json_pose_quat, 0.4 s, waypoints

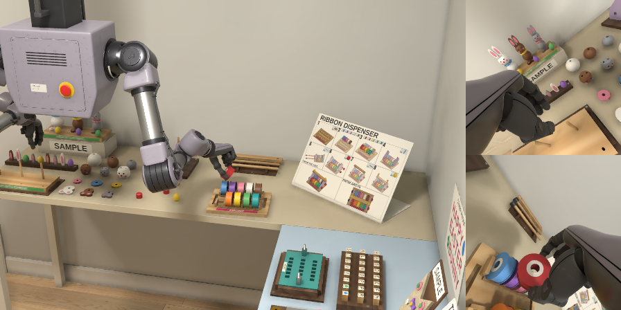R 338 -432 926, 12 -47 -88, 96 -16 22, 31, tips 15 14 125, 23 75 125, 5 45 63, -12 42 56, -28 39 51. L 312 324 975, 0 0 -100, -100 0 0, 20, tips 15 -30 125, 22 -65 126, 5 -64 125, -11 -40 67, -27 -37 59. Base. Camera -1583 -865 1849, 90 19 -40, 21 -98 0
{"right": {"position": [0.338, -0.432, 0.926], "rotation": [0.227, 0.755, 0.607, -0.102], "gripper": 0.031, "thumb": [0.015, 0.014, 0.125], "index": [0.023, 0.075, 0.125], "middle": [0.005, 0.045, 0.063], "ring": [-0.012, 0.042, 0.056], "little": [-0.028, 0.039, 0.051]}, "left": {"position": [0.312, 0.324, 0.975], "rotation": [0.000, -0.707, 0.707, 0.000], "gripper": 0.020, "thumb": [0.015, -0.030, 0.125], "index": [0.022, -0.065, 0.126], "middle": [0.005, -0.064, 0.125], "ring": [-0.011, -0.040, 0.067], "little": [-0.027, -0.037, 0.059]}, "base": [0.000, 0.000, 0.000]}

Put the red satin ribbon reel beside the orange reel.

{"right": {"position": [0.284, -0.424, 0.912], "rotation": [0.375, 0.701, 0.571, -0.205], "gripper": 0.016, "thumb": [0.020, 0.049, 0.115], "index": [0.020, 0.041, 0.113], "middle": [0.005, 0.044, 0.063], "little": [-0.027, 0.039, 0.052]}, "left": {"position": [0.313, 0.323, 0.975], "gripper": 0.019, "thumb": [0.015, -0.029, 0.125], "index": [0.022, -0.064, 0.126], "ring": [-0.011, -0.041, 0.066]}}
